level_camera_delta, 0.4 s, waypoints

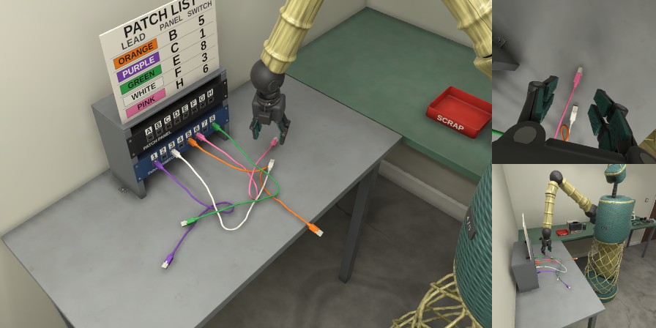R 55 947 1049, 6 98 18, 95 0 -31, 65. Base. Camera 1029, -1 72 70, 100 2 0

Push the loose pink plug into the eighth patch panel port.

R506531504500504500500 B500500499
